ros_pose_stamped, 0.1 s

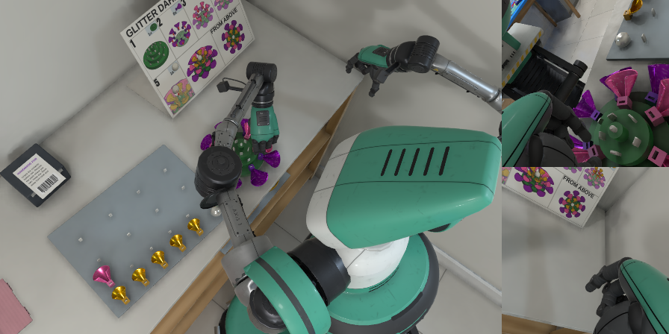R 388 -331 1032, -1 -1 -100, 100 -1 -1, 52, tips 15 1 125, 15 92 126, 6 43 74, -10 40 66, -22 39 59. L 455 -51 860, -1 -1 -100, 87 -50 0, 9, tips 15 -31 124, 16 -65 125, 7 -43 73, -10 -40 65, -21 -39 59. Camera 27 384 1938, 31 -32 -89, -59 -80 8
right_pose: {position: {x: 0.3878, y: -0.3315, z: 1.0320}, orientation: {x: -0.710, y: -0.705, z: 0.006, w: 0.001}}
right_gripper: {position: 0.0516}
right_thumb: {thumb_x: 0.0146, thumb_y: 0.0012, thumb_z: 0.1248}
right_index: {index_x: 0.0150, index_y: 0.0922, index_z: 0.1259}
right_middle: {middle_x: 0.0062, middle_y: 0.0435, middle_z: 0.0745}
right_ring: {ring_x: -0.0098, ring_y: 0.0402, ring_z: 0.0659}
right_little: {little_x: -0.0215, little_y: 0.0393, little_z: 0.0595}
left_pose: {position: {x: 0.4547, y: -0.0511, z: 0.8603}, orientation: {x: 0.865, y: 0.502, z: -0.009, w: 0.002}}
left_gripper: {position: 0.0087}
left_thumb: {thumb_x: 0.0155, thumb_y: -0.0305, thumb_z: 0.1236}
left_index: {index_x: 0.0155, index_y: -0.0651, index_z: 0.1250}
left_middle: {middle_x: 0.0067, middle_y: -0.0434, middle_z: 0.0734}
left_ring: {ring_x: -0.0099, ring_y: -0.0401, ring_z: 0.0651}
left_little: {little_x: -0.0212, little_y: -0.0390, little_z: 0.0588}

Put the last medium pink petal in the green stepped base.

right_pose: {position: {x: 0.3878, y: -0.3314, z: 1.0321}, orientation: {x: -0.710, y: -0.705, z: 0.006, w: 0.001}}
right_thumb: {thumb_x: 0.0153, thumb_y: 0.0010, thumb_z: 0.1241}
right_index: {index_x: 0.0149, index_y: 0.0923, index_z: 0.1259}
right_middle: {middle_x: 0.0063, middle_y: 0.0435, middle_z: 0.0746}
right_ring: {ring_x: -0.0099, ring_y: 0.0403, ring_z: 0.0664}
right_little: {little_x: -0.0212, little_y: 0.0391, little_z: 0.0599}
left_pose: {position: {x: 0.4530, y: -0.0477, z: 0.8839}, orientation: {x: 0.861, y: 0.509, z: -0.009, w: 0.002}}
left_gripper: {position: 0.0119}
left_thumb: {thumb_x: 0.0150, thumb_y: -0.0275, thumb_z: 0.1250}
left_index: {index_x: 0.0150, index_y: -0.0661, index_z: 0.1248}
left_middle: {middle_x: 0.0057, middle_y: -0.0431, middle_z: 0.0742}
left_ring: {ring_x: -0.0099, ring_y: -0.0398, ring_z: 0.0662}
left_little: {little_x: -0.0213, little_y: -0.0390, little_z: 0.0598}
